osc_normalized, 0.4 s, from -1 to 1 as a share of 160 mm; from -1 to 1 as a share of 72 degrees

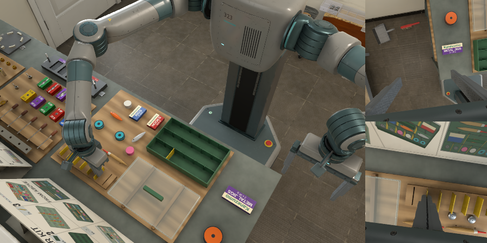R 752 -188 42, 0 0 -100, 1 -100 0, 1. L 494 422 258, 0 0 -100, 0 -100 0, 128. Base. Camera 975 352 1053, -46 -34 -82, -57 82 -1

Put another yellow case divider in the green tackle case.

[-0.001, 0.003, 0.092, -0.002, 0.001, 0.002, 1.00, 0.000, 0.000, 0.000, 0.000, 0.000, 0.000, -1.00, 0.000, 0.000, 0.000]
